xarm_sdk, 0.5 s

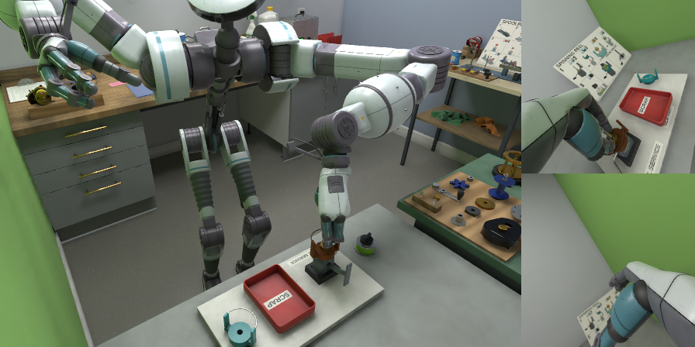R 595 -348 518, 57 73 -38, 82 -54 19, 119, tips 21 -14 152, 30 130 154, 6 130 155. L 726 48 136, 0 3 -100, -94 35 1, 3, tips 18 -41 153, 24 -74 154, 9 -55 89. Base. Camera 1271 -335 735, -78 31 -54, 37 93 0
right.set_servo_cartesian([595.0, -347.9, 518.3, 153.8, -64.7, 80.4])
right.set_gripper_position(850)
right.move_thumb(21.3, -13.6, 151.9)
right.move_index(29.9, 129.6, 153.6)
right.move_middle(5.8, 130.3, 154.5)
left.set_servo_cartesian([726.2, 47.7, 135.7, 179.3, 1.5, -110.3])
left.set_gripper_position(23)
left.move_thumb(18.2, -40.6, 152.9)
left.move_index(24.5, -73.9, 154.4)
left.move_middle(8.7, -54.5, 88.6)
base.move(0.0, 0.0, 0.0)

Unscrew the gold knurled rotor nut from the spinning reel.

right.set_servo_cartesian([595.0, -348.8, 517.7, 153.9, -64.7, 80.3])
right.move_thumb(21.2, -13.5, 151.9)
right.move_middle(5.7, 130.2, 154.5)
left.set_servo_cartesian([726.2, 46.3, 137.5, 179.7, 0.0, -149.3])
left.set_gripper_position(18)
left.move_thumb(21.2, -41.6, 152.9)
left.move_index(23.3, -74.9, 155.1)
left.move_middle(8.7, -54.3, 92.8)
base.move(0.1, -0.1, 0.0)
